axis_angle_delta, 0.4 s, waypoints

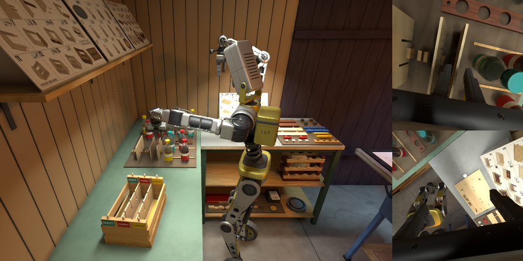R 302 -356 509, 0 0 -100, 0 -100 0, 110. L 595 49 134, 9 -23 -97, -93 -36 0, 24. Base. Camera -98 1128 826, 33 -83 -45, -93 -37 0

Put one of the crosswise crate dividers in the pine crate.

right position: 0.0 0.0 0.0
left position: 0.0 0.0 -4.1; rotation: -0.18 -0.98 -0.06 0.1
